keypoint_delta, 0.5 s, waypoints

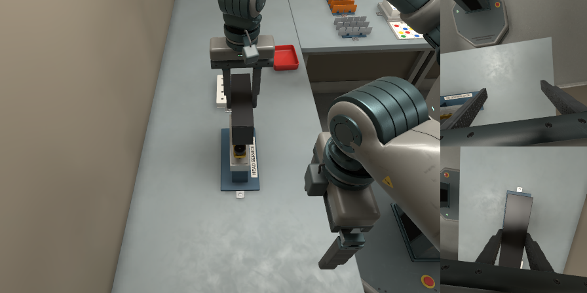R 26 504 521, 0 100 0, -100 0 1, 49. L 145 484 201, 0 100 0, -1 0 -100, 128. Base. Camera 729, -4 79 61, 100 5 0

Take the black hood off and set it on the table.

R603504662491499499511500499 L501499501500500500500500500 B500500500
